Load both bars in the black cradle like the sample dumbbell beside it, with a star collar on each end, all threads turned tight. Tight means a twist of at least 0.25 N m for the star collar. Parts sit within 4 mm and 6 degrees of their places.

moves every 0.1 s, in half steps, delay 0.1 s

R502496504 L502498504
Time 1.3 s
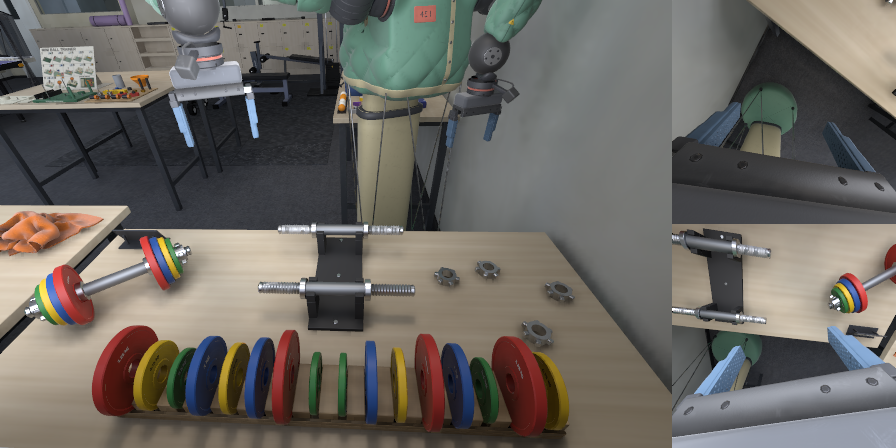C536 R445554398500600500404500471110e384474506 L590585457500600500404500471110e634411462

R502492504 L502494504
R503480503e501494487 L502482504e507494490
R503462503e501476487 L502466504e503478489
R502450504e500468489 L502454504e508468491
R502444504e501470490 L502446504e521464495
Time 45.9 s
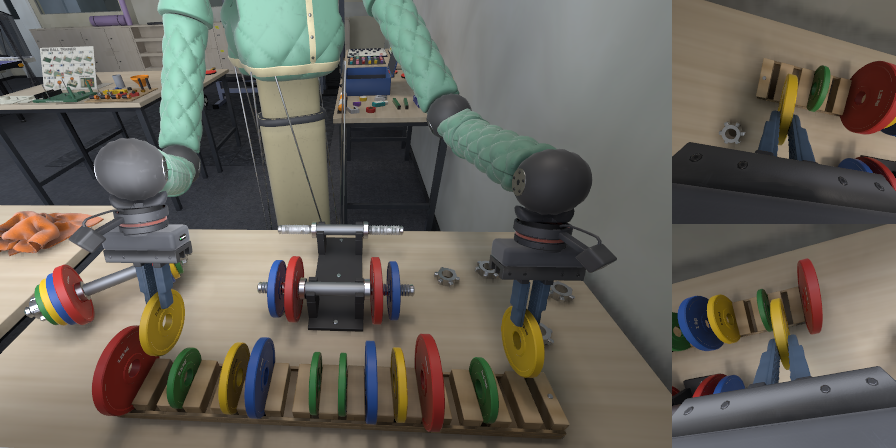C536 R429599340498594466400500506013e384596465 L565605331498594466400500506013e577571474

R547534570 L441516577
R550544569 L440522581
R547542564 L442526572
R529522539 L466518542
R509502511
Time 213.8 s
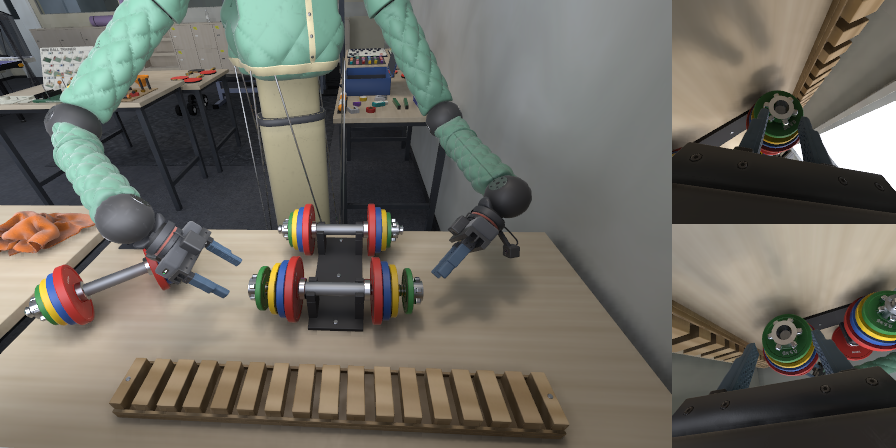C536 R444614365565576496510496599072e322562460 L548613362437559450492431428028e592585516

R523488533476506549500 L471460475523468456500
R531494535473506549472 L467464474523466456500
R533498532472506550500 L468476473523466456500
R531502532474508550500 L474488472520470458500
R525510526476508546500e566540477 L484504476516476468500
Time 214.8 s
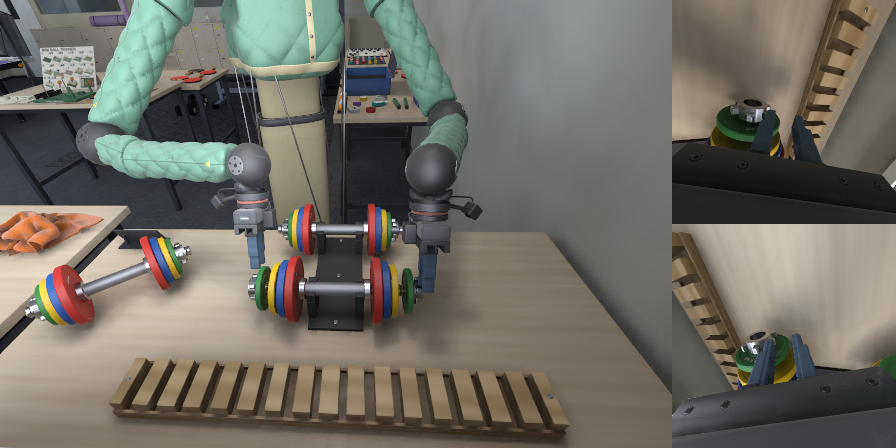C536 R454619376498591458506542590023e343576458 L539611350498591458495458410023e584579492

R499510501e517514508
Re511506500
hold
hold
R500480465e532518498 L504516540
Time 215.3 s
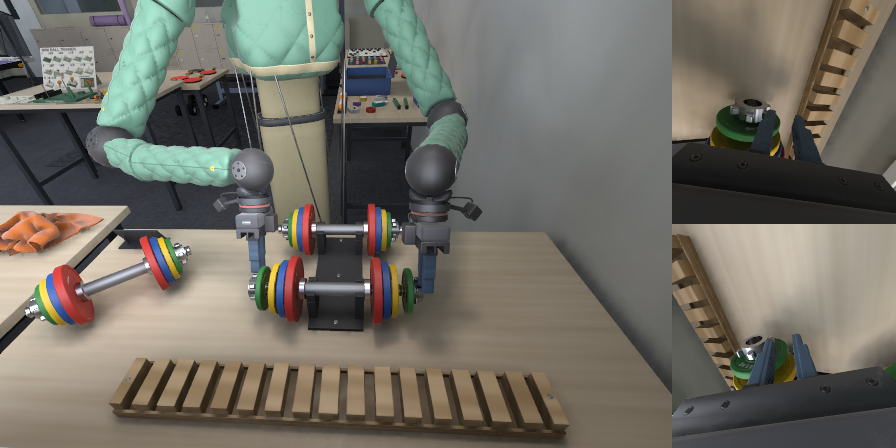C536 R453621375497591458506542590023e344578460 L539611351498590457495457410023e584579491

R498462426e546514480 L506534578
R498454415e540494455 L507542595
R496454419 L506534586
R501470484 L501494534
R506488555500500500500 L495450473
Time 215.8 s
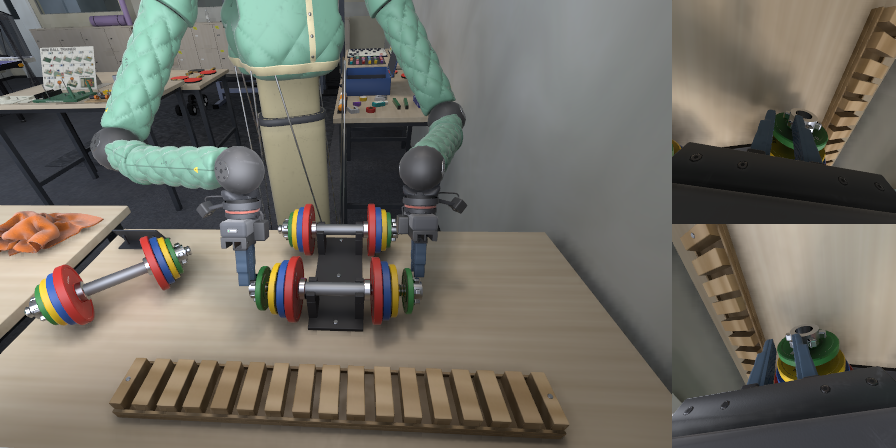C536 R453611360497591458506542591023e351578454 L540618368498590457495457410023e589584508

R507516589e487516537 L490440430
R505538588e487518540 L492454415
R503544555e497516530 L494484434
R502534516 L498510468
R499500463 L502530524
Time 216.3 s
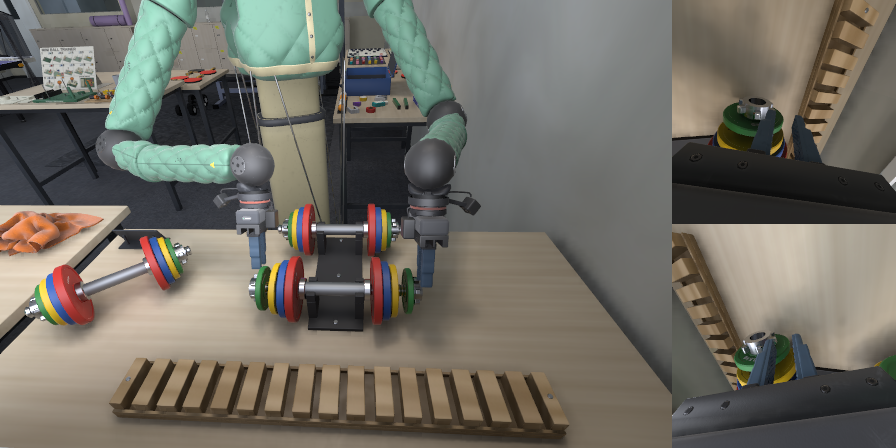C536 R454620376498591458506542591023e348582463 L538611351498591458495458409023e583580492

R498470429e523486453 L507536571e518518553
R498454415e525478441 L509540592e529520571
R497454422e527480446 L506536586
R501468484e512492478 L501494537
R506486552e495506514 L497452477
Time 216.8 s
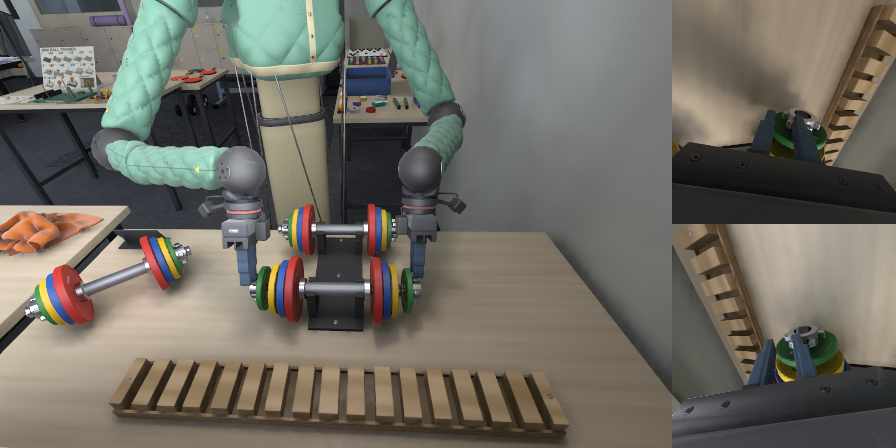C536 R454611362497591458506542591023e351578454 L539616367497590457495457410023e589584507

R507518589e488518539 L491438431
R504538589e490522546 L491454414
R503542555e498518531 L494484434
R502534516 L499510466
R499502463 L505530524
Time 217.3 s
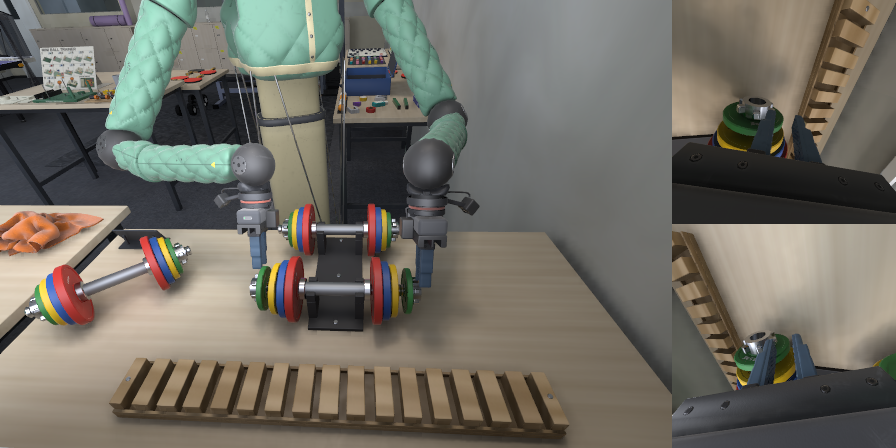C536 R455620375497591458505542591023e348582463 L538612352498591458495458410023e584580492

R498470429e524484454 L507536571
R498454415e527478440 L508538593
R496454419e525478444 L507536589
R501470487 L501494534
R506484552 L497450475
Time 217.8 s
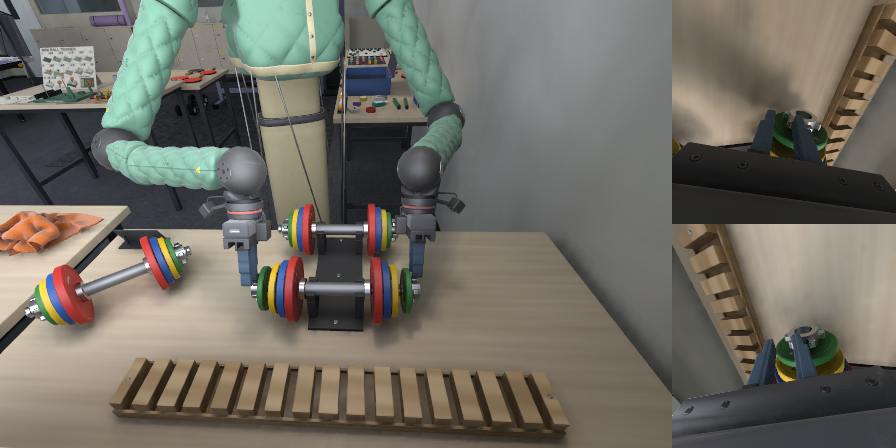C536 R454611362497591458506542591023e351578453 L538616367497590457495457410023e588584507

R507518589e488518539 L491440431
R505538590e487520543 L491454414
R503544558 L494484431
R500534514 L499512466
R500502465 L503530523e502506513
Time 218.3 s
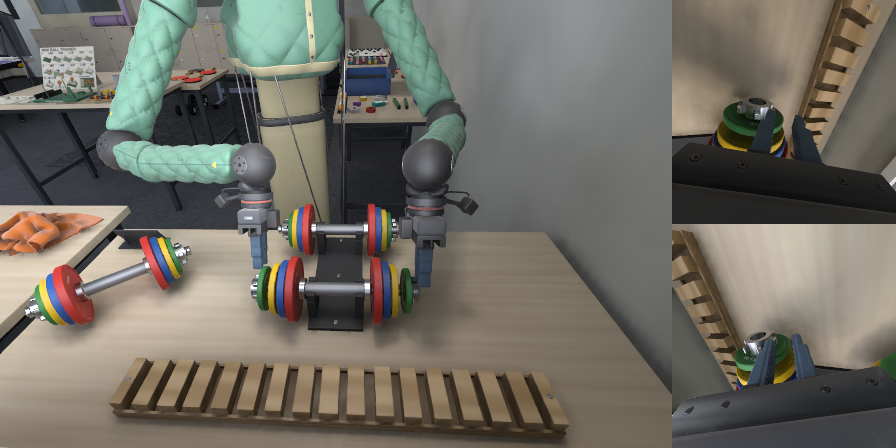C536 R455620375498591458506542591023e348582463 L537611351498591458495458409023e583580492

R500470431 L505534571e520518552
R496454414 L510538595e525524573
R495454421 L508536588e520520569
R501468484 L502494532
R506486552e495506514 L495452473
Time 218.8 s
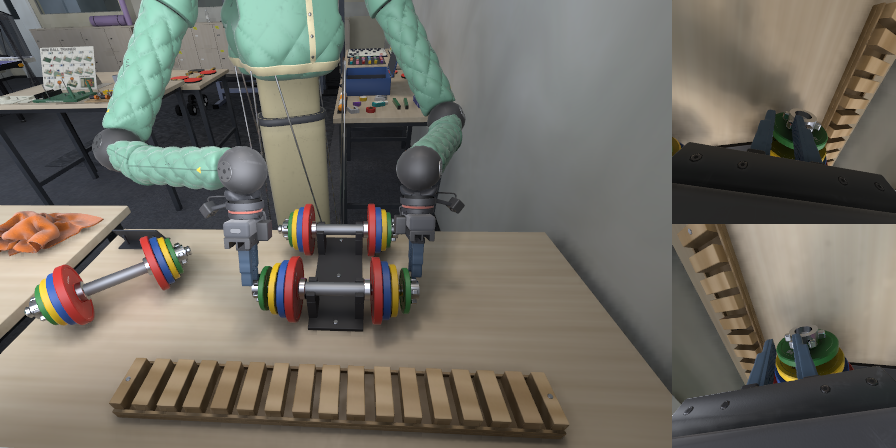C536 R454611360497591458506542591023e352578453 L538618368498590457495457410023e588584507

R505518590e485516539 L491440431
R505538590e487520546 L492452415
R504544556e498518531 L493482432
R502534518e506510511 L499510463
R502520504 L502512486
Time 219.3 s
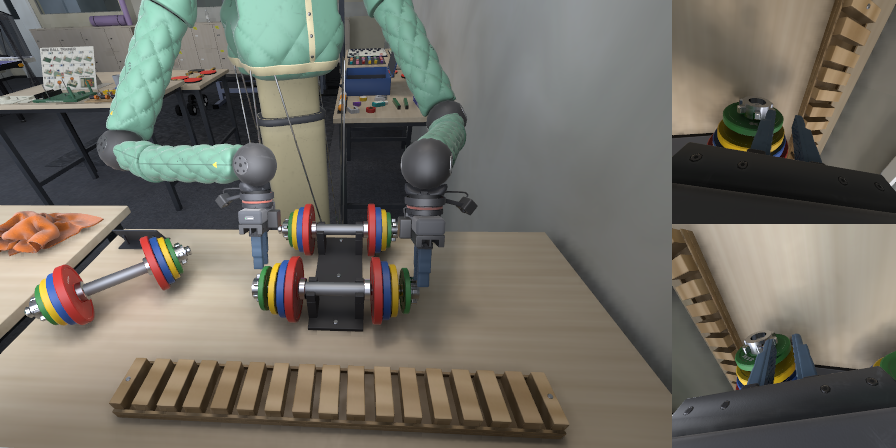C536 R456620376498591458506542591023e348582463 L537611351498591458495458409023e583579491

hold
hold
hold
hold
hold
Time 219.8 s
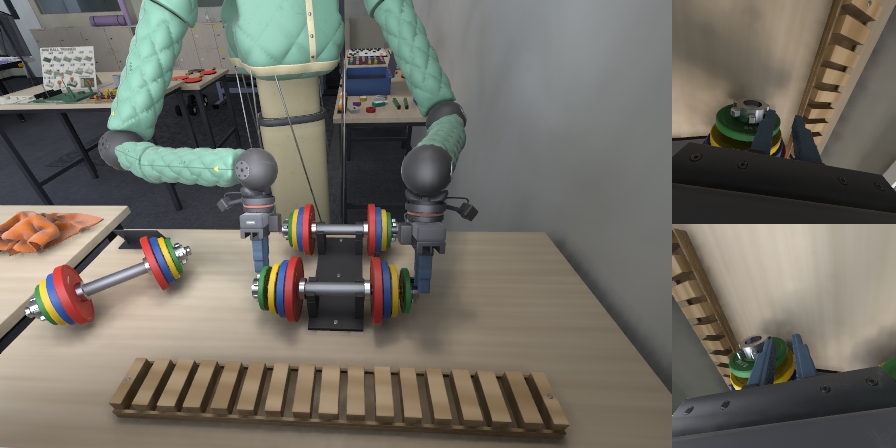C536 R455621376497591458506542591023e348582463 L537611351498591458495457410023e583579491

R500498500
hold
hold
R501496501
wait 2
R499480466 L501514540
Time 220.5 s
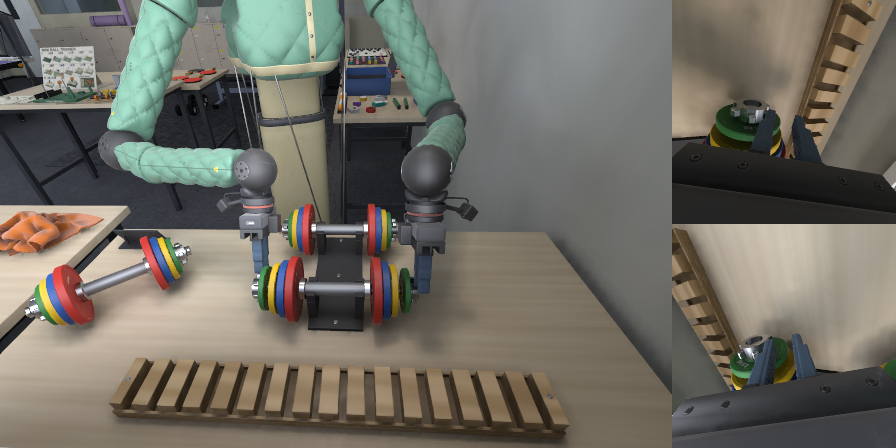C536 R455621375497591458506542591023e348582463 L537612351498590457495457410023e583580491

R497462428 L503532578
R496454411e528478438 L507542595e525524573
R498456421e524476443 L508536585
R502466483e511490477 L502496535
R507486554e495508514 L495452476
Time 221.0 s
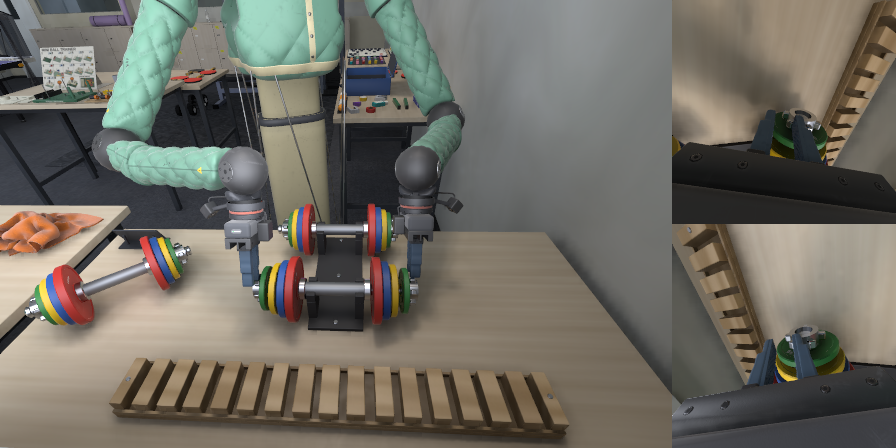C536 R455611362497591458506542591023e352578453 L537617367497590457495457410023e588584507

R505516590e487520540 L491438431
R504538589e488522547 L492452415
R503544555e498516531 L494482434
R502534513 L498512468
R500500465 L503530523
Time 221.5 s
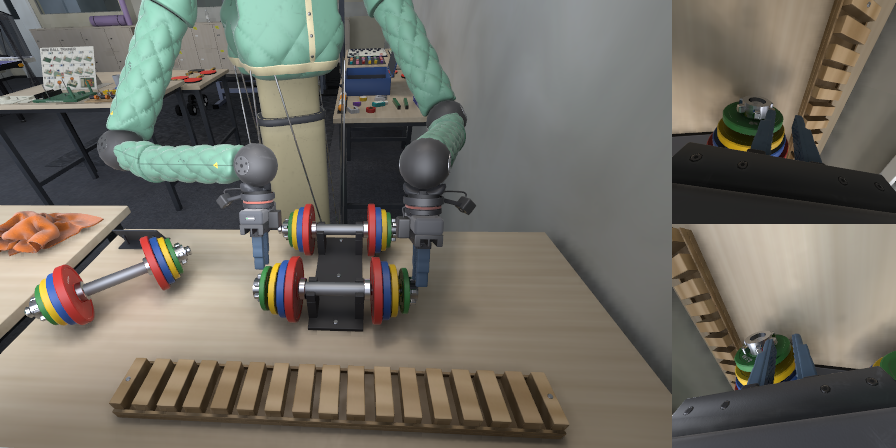C536 R456620375498591458506542591023e349582462 L536611352498591458495458409023e583580492

R500470431 L507536571
R496454414e527478440 L510540595
R497456422e521476443 L508536588
R498468484 L501494534
R504486554 L494452475
